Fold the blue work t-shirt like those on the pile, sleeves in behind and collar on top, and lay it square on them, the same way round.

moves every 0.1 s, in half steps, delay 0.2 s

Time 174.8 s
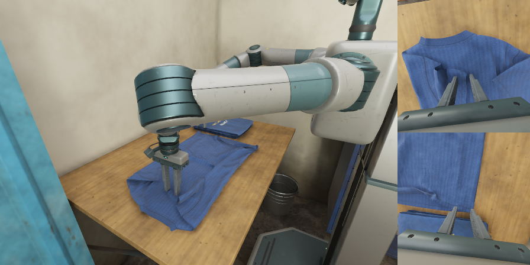C525 R503622539500600500415500552040e581522557 L475635406500600500414500551036e490524333

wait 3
L503500500
L503502500
hold
L503502500
L503502500
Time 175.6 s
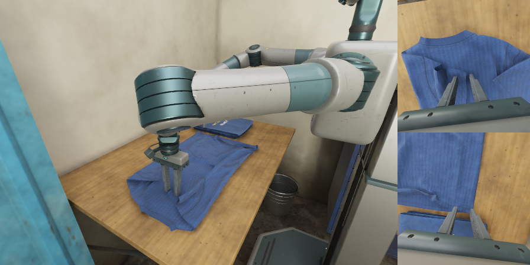C525 R503622539500600500415500552040e580522556 L475635406500600500414500551036e490525333

L503502500500500500495
L504500499
L506498498500500500495
L509498498
L510498496500500500494
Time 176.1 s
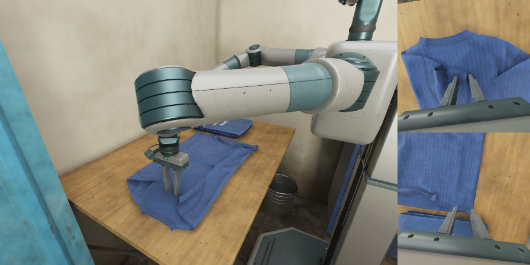C525 R503622539500600500415500552040e580522556 L475635406500600500414500551026e490525333

L510498496
L509500495500500500495
L509500495
L510500496500500500492
L510498496500500500492
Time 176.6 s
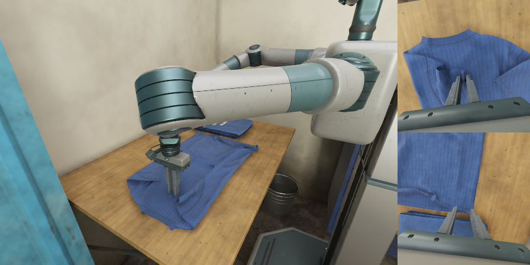C525 R503622539500600500415500552040e580522556 L477635405500600500414500551015e491526332

L510498496
L510500496500500500495
L510500496
L509500495
L509498495
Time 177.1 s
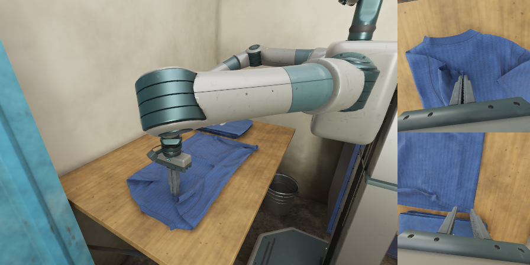C525 R503622539500600500415500552040e580522556 L478636404500600500414500551003e491526331

hold
L504500499
hold
L503500500
hold
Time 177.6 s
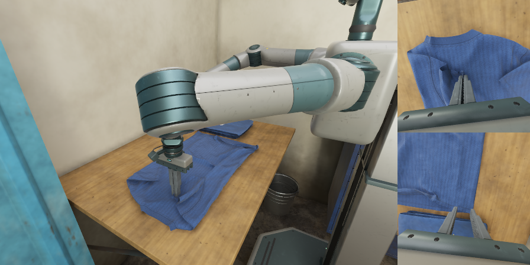C525 R503622539500600500415500552040e580522556 L479636404500600500414500551003e491526330

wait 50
R515494484 L500496503
R528490468 L498492504
R540486452 L495488510
R546484444e511472506 L494486511
R549486441 L492484512
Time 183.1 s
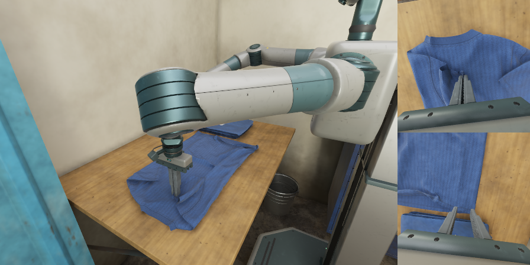C525 R505621535500600500415500552040e582521557 L478635404501600500414500551003e491526331

R551488440 L491484514
R551490437 L489484515
R554492437 L488484516
R555492436 L486486518
R558494436 L486488518498500501500
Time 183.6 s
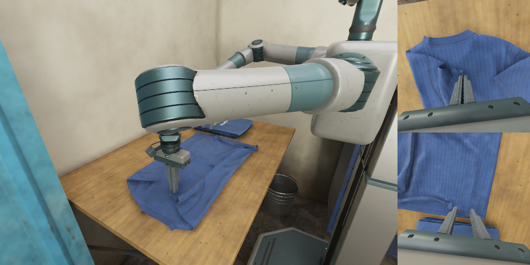C525 R514619523499600500415499552040e584515559 L476633406501600500414500551003e490525332

R560494434 L487490519
R560496434e500484497 L487494519
R562496435 L486498518
R564498433 L486502518
R567500431 L488504516
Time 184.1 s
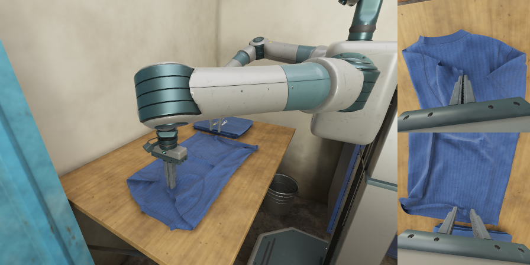C525 R525618511499600500415499552040e585512559 L473631410500600500414500551003e489524336

R568504429 L489506515
R570508428 L491506514
R573510428e481502485 L492508512
R573514428e480504486 L494506511
R573518431e477508483 L492506509501500502510
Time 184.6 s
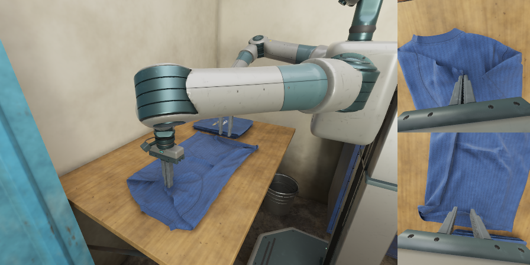C525 R537619498500600500415499552040e583511557 L471633413500600500414500551003e488525339

R572522437 L492502509
R570526444 L491500508501500502509
R567536452 L489498509
R561548460 L489498509498500501508
R553556475 L489498509
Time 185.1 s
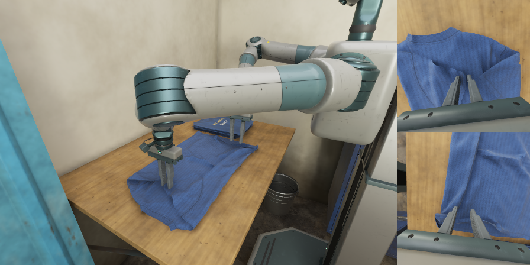C525 R550623486500600500415500552040e579514554 L469634414500600500414500551022e487526341

R547558493e497550503 L489498509
R545546524e521536521 L489494509500500500500
R549530550e545516543 L489490509e496494517
R552516569e570516558 L488480511
R552506577e591522574 L488470513500500500504
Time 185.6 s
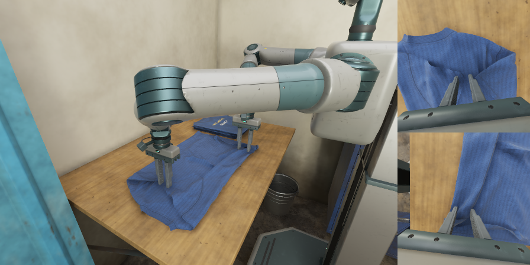C525 R559633486500600500415500552040e580522556 L466634416500600500414500551030e486526343

R553506579e597526572 L486462515
R550502581e606522572 L485458516500500500506
R550502578e601516561 L480458517
R547498575e604518558 L479462518
R538488562e595516547 L479468521
